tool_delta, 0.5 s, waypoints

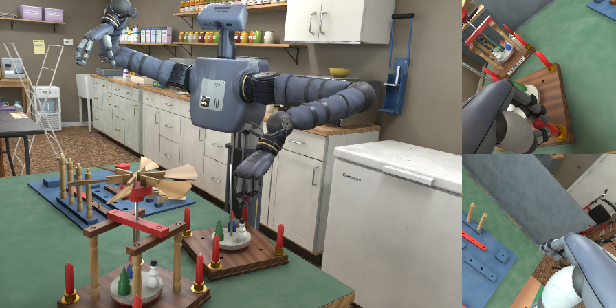R -460 54 1428, 0 100 0, -66 0 -75, 96, tips 15 -12 123, 21 106 124, 4 106 125, -13 107 122, -28 104 102. L 57 372 991, 0 100 0, 69 0 72, 5, tips 15 -35 124, 23 -53 125, 6 -57 125, -10 -42 57, -22 -42 52. Base. Camera 466, 1 24 97, 100 -5 0

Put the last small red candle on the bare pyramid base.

R500500500 L500500512500500500495t500493499i499502499m501504498r500500500l501501500 B500500500
